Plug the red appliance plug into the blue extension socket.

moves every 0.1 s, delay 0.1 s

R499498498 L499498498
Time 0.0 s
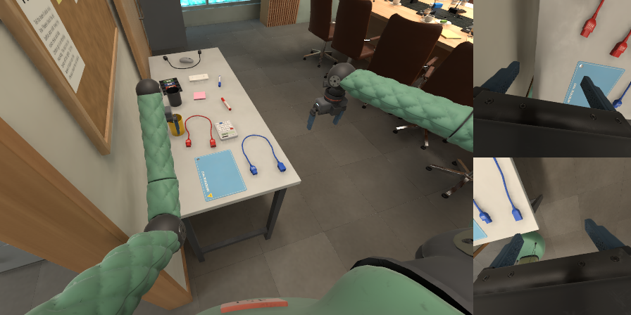C550 R591651420500600500596500527110e668590319 L423666422500600500596500527110e450654305

L499498499e493497504
Le483498503
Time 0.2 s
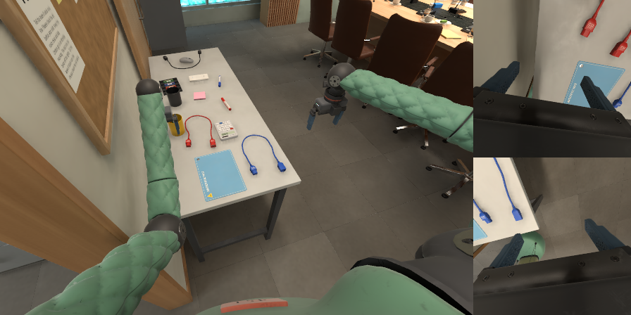C550 R591651420500600500596500527110e668590319 L423665422500600500596500527110e449654305

Le477499502
Le480498502
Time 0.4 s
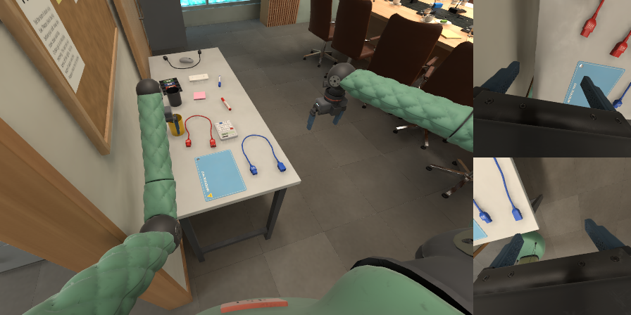C550 R590651420500600500596500527110e668590319 L423665421500600500596500526110e446655305

L500500499
hold
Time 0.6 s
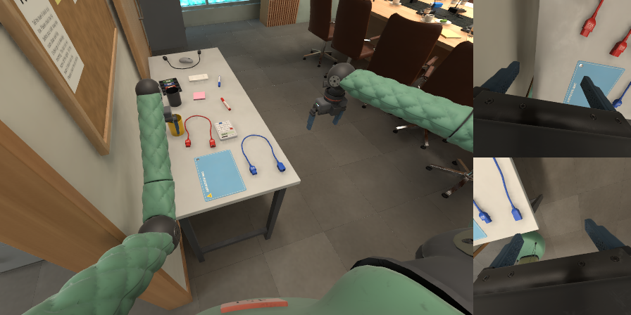C550 R590651420500600500596500527110e668590320 L423665421500600500596500527110e446655305

L500499499
hold
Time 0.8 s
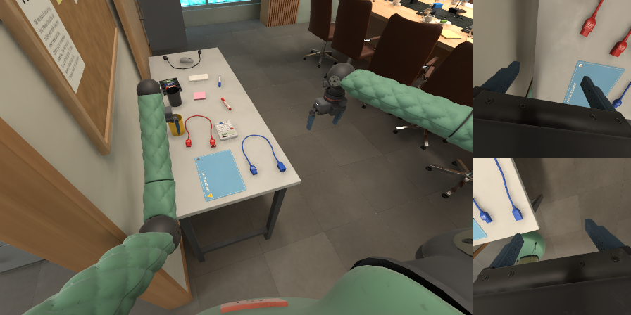C550 R590651420500600500596500527110e668590320 L424666422500600500596500527110e446655305

hold
L518500500506504501500
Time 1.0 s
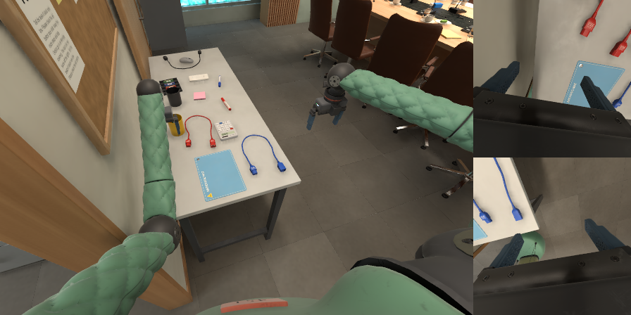C550 R590651420500600500596500527110e668590320 L424666422500600500596500527110e446655305

L536503502511508502500e508511486
L549505502512509502500e506514482
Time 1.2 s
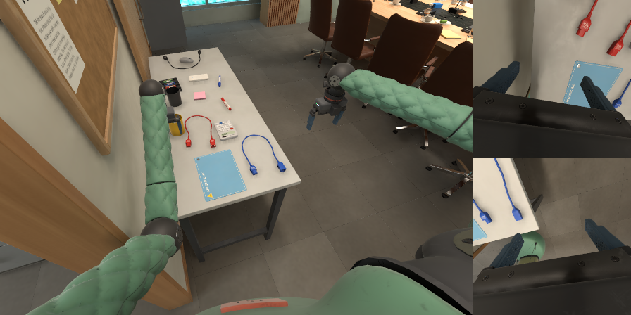C550 R591651420500600500596500527110e668590319 L431667422499600507598500521110e449658301

L550504502511508502500e500511486
L548505501508506501500e499507490
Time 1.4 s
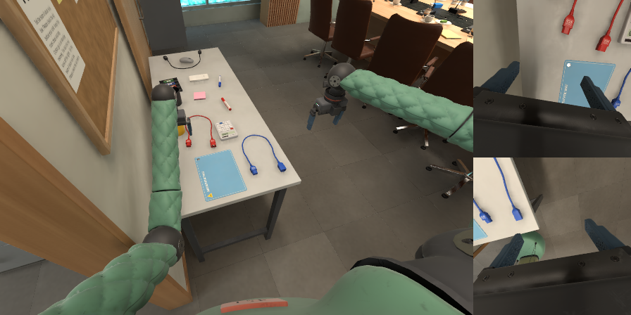C550 R591651420500600500596500527110e668590320 L442667423497599516599500515110e449661297

L542505500506504500500e503503495
L534504500e502500500
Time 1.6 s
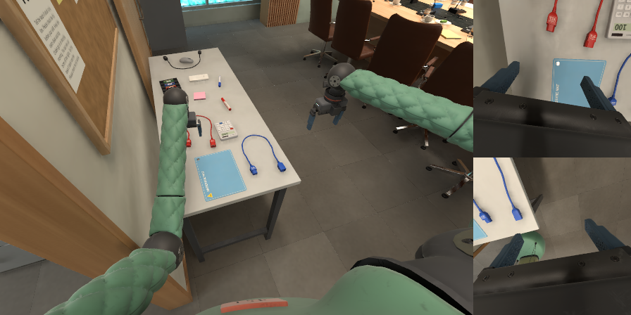C550 R590651420500600500596500527110e668590320 L451669423497598520599500512110e449663295

L525502499e496497505
L512500499500500500500e494496506
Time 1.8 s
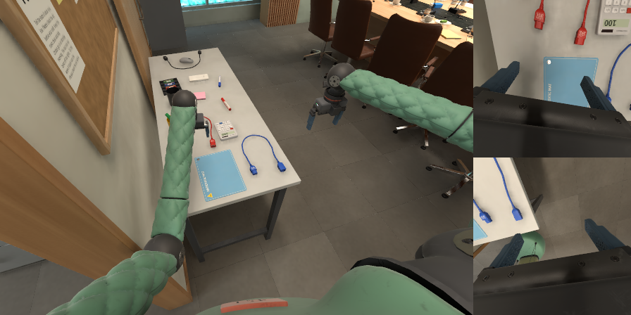C550 R590651420500600500596500527110e668590320 L457670423497598521599500512110e448663294

hold
hold
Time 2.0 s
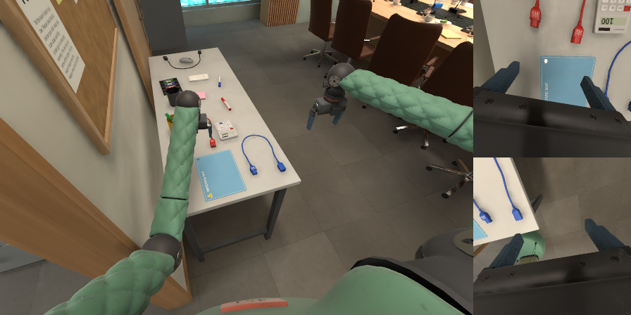C550 R590651420500600500596500527110e668590320 L458670423497598521599500512110e448663295

hold
hold
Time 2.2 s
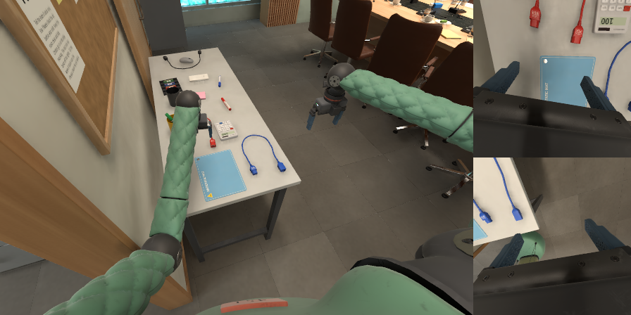C550 R590651420500600500596500527110e668590320 L458670424497598521599500512110e448663295

hold
L499497498
hold
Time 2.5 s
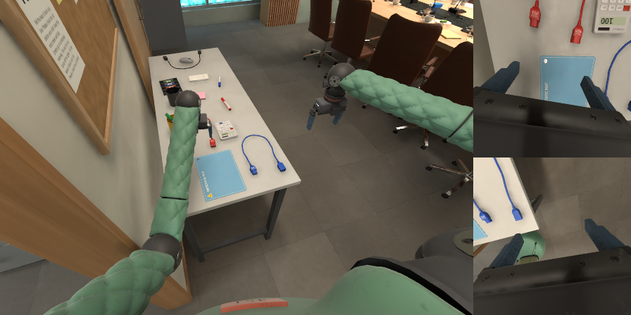C550 R590651420500600500596500527110e668590320 L458670423497598521599500512110e448663295

L499498498
hold
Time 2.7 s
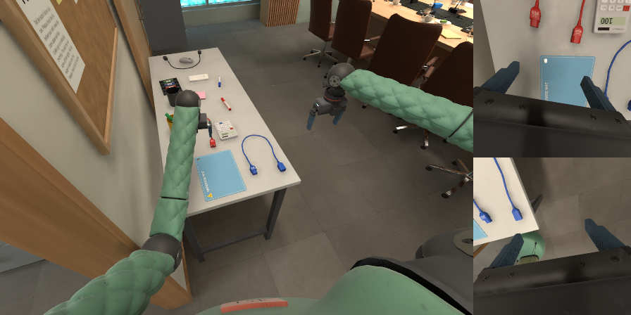C550 R590651420500600500596500527110e668590320 L458670423497598521599500512110e448663295

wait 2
B500498500
B500494500
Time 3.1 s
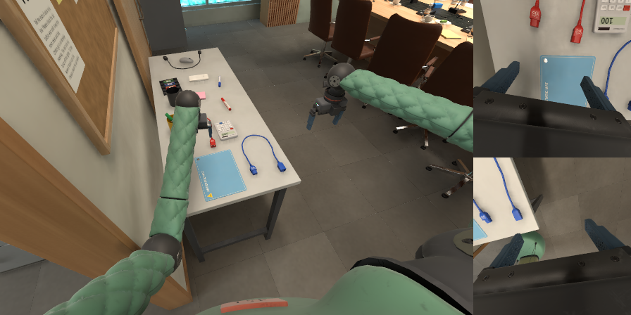C550 R591651420500600500596500527110e668590320 L458670423498598521599500512110e448663295

B500489500
B500485500
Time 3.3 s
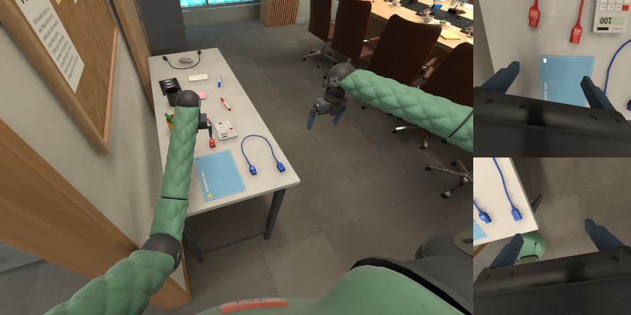C550 R591651420500600500596500527110e669590320 L459670423498598521599500512110e449663295

B500480500
B500475500
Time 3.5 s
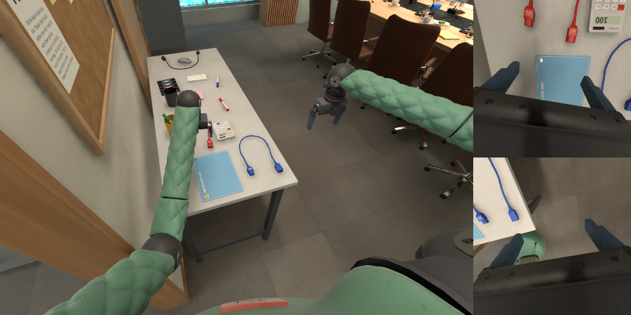C550 R591651420500600500596500527110e669590320 L459670423498598521599500512110e449663295

B500472500
B500469500
